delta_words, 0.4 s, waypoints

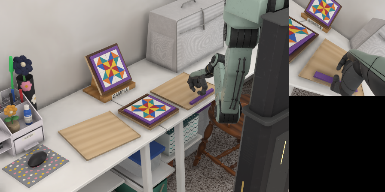R 284 1240 2045, 0 100 0, -58 0 81, 8, tips 22 37 128, 24 76 131, 8 53 90, -13 49 80. Base. Camera 1283, 0 53 85, 100 -1 0

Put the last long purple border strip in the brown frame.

R right 28 down 11 away 8 ccw 12 close 1t500499500i500500500m500500499r500500500 B500500500
